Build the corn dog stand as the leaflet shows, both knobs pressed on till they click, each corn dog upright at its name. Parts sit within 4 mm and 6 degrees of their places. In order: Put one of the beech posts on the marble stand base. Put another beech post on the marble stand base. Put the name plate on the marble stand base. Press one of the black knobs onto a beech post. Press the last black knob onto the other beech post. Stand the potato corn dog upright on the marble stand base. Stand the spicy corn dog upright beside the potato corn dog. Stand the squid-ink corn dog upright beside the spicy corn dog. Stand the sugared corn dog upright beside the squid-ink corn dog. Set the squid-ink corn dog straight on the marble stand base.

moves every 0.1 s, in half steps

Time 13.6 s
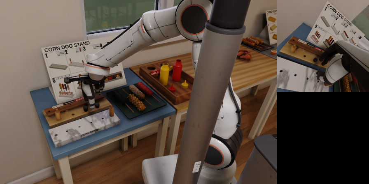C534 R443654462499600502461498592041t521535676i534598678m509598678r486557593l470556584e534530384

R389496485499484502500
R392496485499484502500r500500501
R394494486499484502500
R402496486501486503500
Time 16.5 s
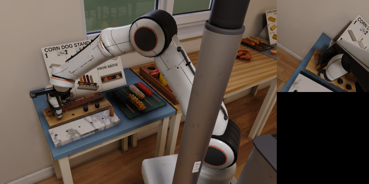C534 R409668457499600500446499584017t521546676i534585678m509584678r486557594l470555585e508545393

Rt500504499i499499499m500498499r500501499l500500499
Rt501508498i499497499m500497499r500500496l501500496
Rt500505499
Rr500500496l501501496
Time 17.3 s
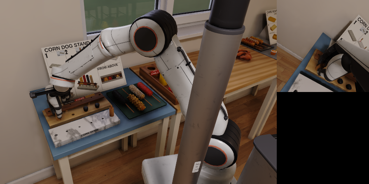C534 R409668457499600500446499584014t521548676i534584678m509583677r486557586l470557577e508545393

R501490498t501508498i499495499r500501496l500501497
R502472497r499501496l500501497
R507462478t501508498m499496498
R513464449i499495498r499502498l500501498
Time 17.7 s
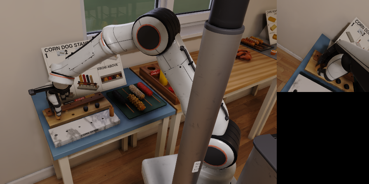C534 R409663455498600500446499584013t521548676i534583678m509582678r486558581l470558574e511543391

R515472422
R518480410502500501500
R518488415t501510497r500502499l500501499
R516494425t501511497i499494498m500496498
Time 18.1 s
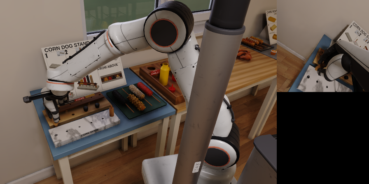C534 R412659438497600502446497584013t521548676i534583678m508582677r486560580l469559572e517537382

R512502446
R506514471m500495498
R505514489
R502506497
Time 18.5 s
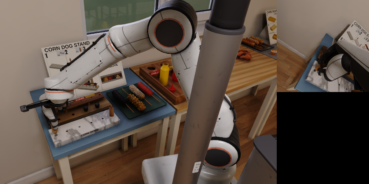C534 R414661430498600501446498584012t521549676i534583678m509582677r486561579l469560572e518536380

R502500501
hold
hold
hold
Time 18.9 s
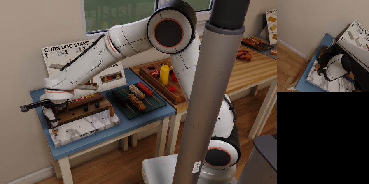C534 R414661430498600501446498584012t521549676i534583678m509582677r486561579l469560572e518536380

R503504499
R504508498
R504512498
R501512498
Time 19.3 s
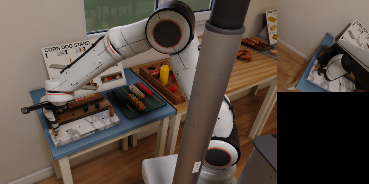C534 R414663430498600501446498584012t521549676i534583678m509582677r486561579l469560572e517537380

R503514499
R503514499
R502512501
R502508501
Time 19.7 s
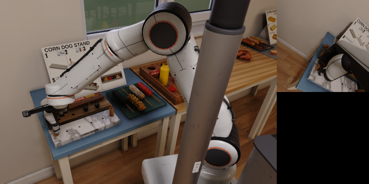C534 R414666430498600501446498584012t521549676i534583678m509581677r486561579l469560572e515538381

R503504499
R503502499
R503502499501500498500
hold
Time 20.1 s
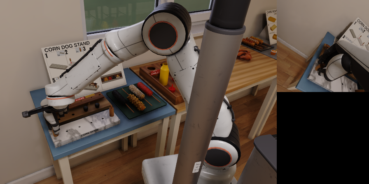C534 R414666430498600501446498584012t521549676i534583678m509581677r486561579l469560572e515538381

hold
R503500499t501508498i499495499m500497499
Rt500503500i499498500m500499500
Rt500499500i500501500m500501500
Rt500499500m500501500
R503500499t500498500i500502500m500502500
Rt500498500i500502500m500503500
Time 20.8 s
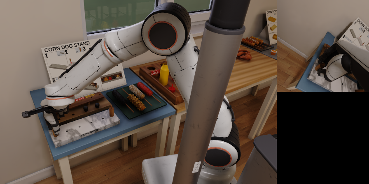C534 R414667430499600501446498584016t521547676i534585678m509583677r486561579l469560572e515538381

Rt500494500i500507500m500508500r500499502l500499502
Rt500493500i500508500m500509500
R502486501t500496500i500504500m500505501r500497508l501497507
R502466501t500494500i499506500m500507501r500498506l502496506
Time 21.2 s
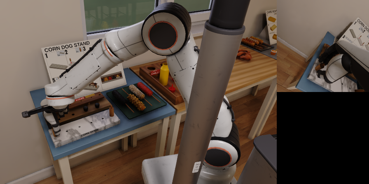C534 R414666430499600501446498584031t521540676i534592678m509592677r486559583l468558575e515538380

R505450515t500489500i499510500m500511500l501498507
R508446540t500484500i500516500m500516500r500500503l501499505
R512462571497498501500t500484500i500516500m500516500r500500503l500501504
R517486598r500500503l501500503
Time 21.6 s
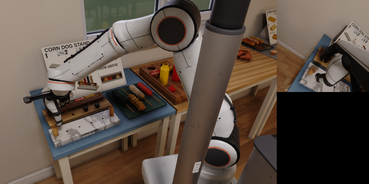C534 R415656438498600501446498584062t521525676i534608678m509608678r486558589l469555583e520536382

R523504615500498500500r500500503
R521510617501498498500r500500503
R520508616500498500500
R520508616502498501500r500499502
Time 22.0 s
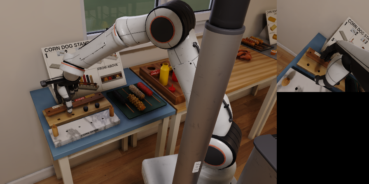C534 R419658464499600500444500583072t521520676i534613678m509613678r486558593l470555584e518539393

R519508606502498501500
R517508590502498501500
R512512564
R508520536
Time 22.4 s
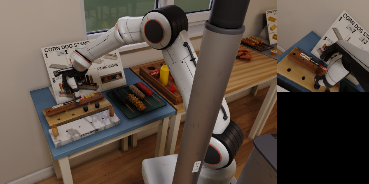C534 R422660484499600500443500582072t521520676i534613678m509613678r486557594l470555584e516545402

R504518512
hold
R501500498
hold
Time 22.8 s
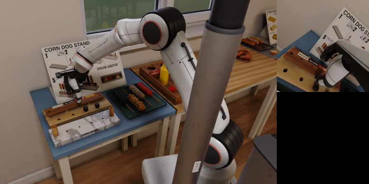C534 R422663486499600500443499582072t521520676i534613678m509613678r486557594l470555584e515546404

hold
hold
R503508499
R503522499501500498500
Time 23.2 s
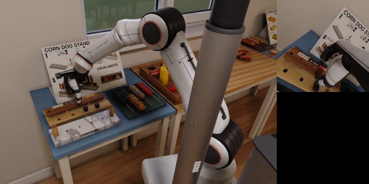C534 R422664486499600501443499582072t521520676i534613678m509613678r486557594l470555584e515546404

R503532499
R501532498
R503526499
R503520499
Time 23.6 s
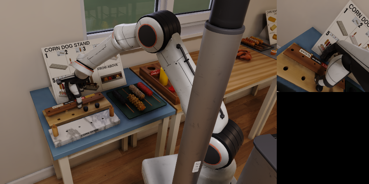C534 R423671486500600501443499582072t521520676i534613678m509613678r486557594l470555584e512549406

hold
hold
hold
R504498498
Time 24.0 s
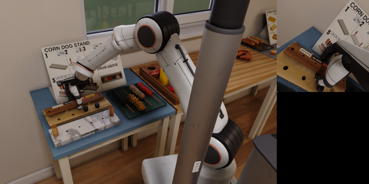C534 R423672486500600501443499582072t521520676i534613678m509613678r486557594l470555584e512549406

Rt501503500i500497500m500497500
Rt501509500i500492500m500491500
Rt500501500i500499500m500499500
Rt501512499i500495499m500495499r500500498l500500499
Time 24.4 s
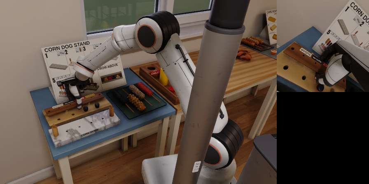C534 R423672486500600501443499582063t522525676i534608678m509608678r486557594l470555584e512549406

Rt500501500i500497500m500497500r499500500l500500501
Rt500503500i500495500m500495500r500500501
Rt499497500i500496500m500496500r500500501l500500501
Rt500507499r500500499l500500499
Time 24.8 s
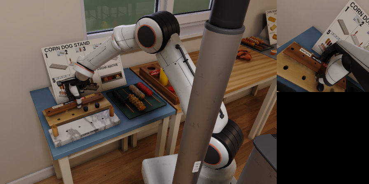C534 R423672486500600501443499582055t521527676i534603678m509603678r486557594l469555585e512549406

Rt502525495i499489498m500490497r500500496l501501496
Rt504541489i498482496m500483494r500500496
Rt503539489i498481496m499482494r500500496l501501496
Rt503536490i498480496m499481494r500500496l501501496
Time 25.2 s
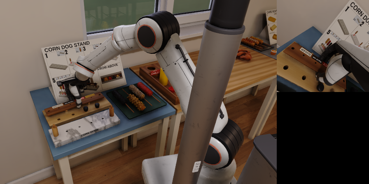C534 R423672486500600501443499582050t522532676i534603678m509603678r486557589l470557580e512549406

Rt502531492i498482496m499483495r500500496
Rt502527494i499486497m500486496r500501496l500501497
Rt501522495i499489498m500489497r500501496l500501497
R501494498t501516497i499492499m500492498r500501496l500501497
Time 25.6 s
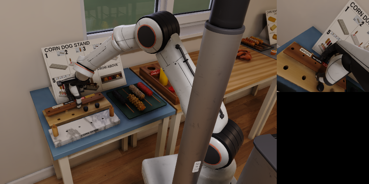C534 R423672486500600501443499582050t522531676i534602678m509603678r486558584l470558576e512549406

R502478497500504500500t501513498i499493499m500493499r500501496l500501497
R503460495500510500500t501512498i499494499m500494498l500501497
R507460488500526500500t500511498r499502498
R512476481500542500500m500495498r499502498
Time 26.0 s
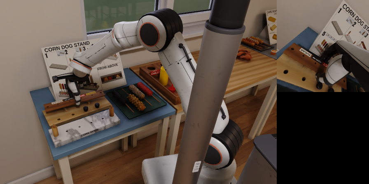C534 R424666484500600500455500589051t522530676i533603678m509603678r486559580l469559573e513547403

R512484477502552501500i500494499m500494499
R514484473502560501500t501514498i500493499r500502499
R515484472501564498500t501515497i499492498m500492498
R516486470499566497500
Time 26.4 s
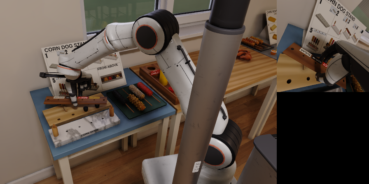C534 R426663479498600501500499600051t521530676i534602678m509603678r486561580l469559572e510546398

R515488469499566497500i499493499m499493498
R515488472499564497500
R513490471498564499500t502517497i499492499m500492498
R515492469498566499500
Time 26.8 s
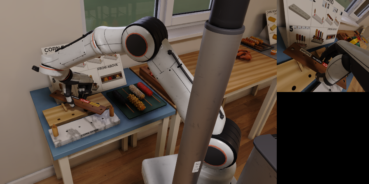C534 R429661473498600501547500588051t522530676i533603678m509603678r486561580l469559572e503551397

R515496469497564498500
R516496470497564498500t501515497
R515498472497564498500
R515498472498564499500
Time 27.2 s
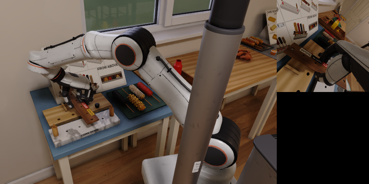C534 R432660467499600501583500555051t522530676i533602678m509603678r486561580l469559572e496559399

R515500472498564499500
R516498470497564501500
R515496472497564501500
R515494472496564500500
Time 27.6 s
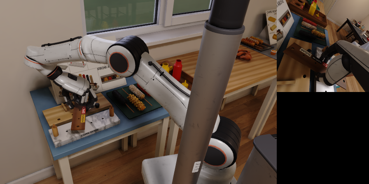C534 R435659461499600502600501509051t522530676i533602678m509603678r486561580l469559572e492567403

R515492472496564500500
R515492472497564501500
R517490473497564501500
R517486473497564501500
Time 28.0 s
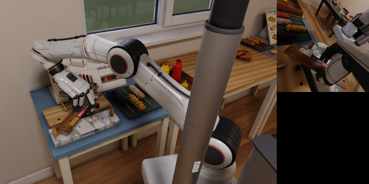C534 R438657455499600501592502462051t522530676i533602678m509603678r486561580l469559572e492571408

R517484473497564501500
R517484473497564501500
R516486475497558501500
R514488478497552501500
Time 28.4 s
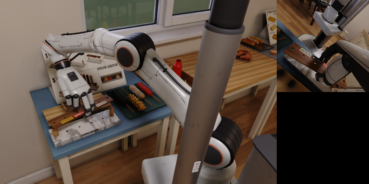C534 R441654450499600502566502425051t522530676i533602678m509603678r486561580l469559572e497567411

R512496484497536501500
R509508489497522501500
R504512493499510502500
hold
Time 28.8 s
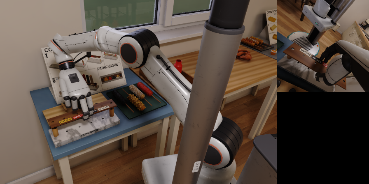C534 R442656448499600501554501416051t522530676i533602678m509603678r486561580l469559572e500564412

Rt500514497i500493498m499493498
R503498499
hold
Rt501517497i499492499m500492498
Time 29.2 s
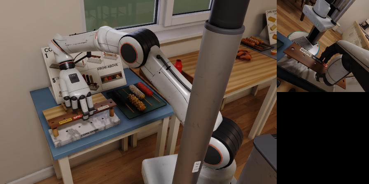C534 R442656448499600501554501416051t521530676i534602678m509603678r486561580l469559572e500564412

Rt502520496i499490498m500490497
R503502499t502521496
R504508500
R504510500
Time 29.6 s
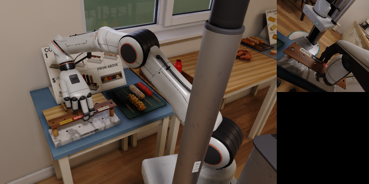C534 R442658448499600501554501416051t522530676i534602678m509602678r486561580l469559572e500564412

R502508501497500501500t501520496
R502508501
R502510501
R503508499t502519497i499491499m499491498
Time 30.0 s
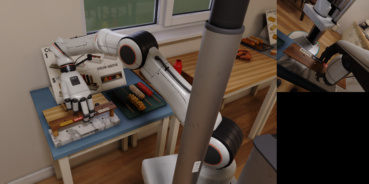C534 R442660449499600500554500416051t522530676i534602678m509602678r486561580l469559572e499566413

R503508499
R503508499
R503508499t501516497i499491498m500492498
R504508498t501514498i500493499m500493498
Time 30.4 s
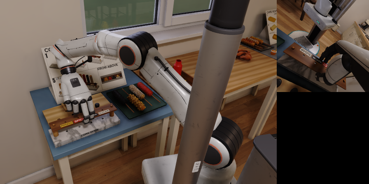C534 R442663449499600500554500416051t522530677i534602678m508603678r486561580l469559572e499567413

R502508497t500512498i500494499m500494498
Rt500511498
R503498499t500511498m500495499
hold
Ri499495499
hold
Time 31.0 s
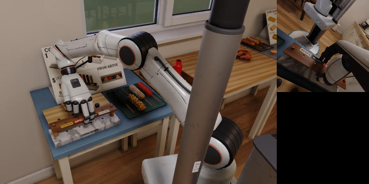C534 R442663449499600500554500416051t522530677i534603678m509603678r486561580l469559572e499567413

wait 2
Rt500506499i500497499m500497499
R501496498t500501500i500499500m500499500
Rt500499500i500501500m500501500
Rt500499500i500502500m500502500
Rt500498500i500502500m500502500
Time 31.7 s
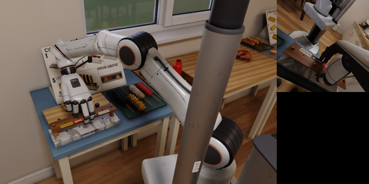C534 R442663449499600500554500416055t522528677i534604678m509604678r486561580l469559572e499567413

Rt500498500i500503500m500503500
Rt500493500i500507500m500507500r500498503l501498503
Rr500496505l500499505
Rr500497509l501496506
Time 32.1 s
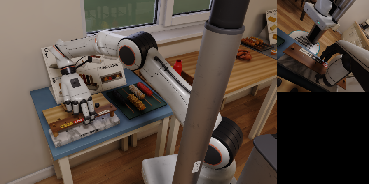C534 R442663449499600500554500416067t521522677i534610678m509611678r486559583l469558575e499567413

Rr500499506l501498507
R504494498t500505500i500497500m500496500r500500509l501498507
R504478498t500511500i500491500m500491500
R502460501500496500500t500513500i500488500m500487500
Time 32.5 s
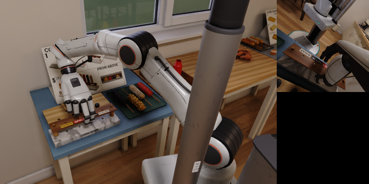C534 R442661448499600500554500416061t522526677i534608678m509608678r486557593l470555584e499566413

R504456509502478501500t500504499i500498500m500497499r500500501
R505466515502458501500t501517496i499492498m500491497r500500497l500501498
R506478520501446498500t500502500i500496500m500497500r499500500l500500501
R507490523501442498500t500508499i499494499m500494499r500500499l501500500
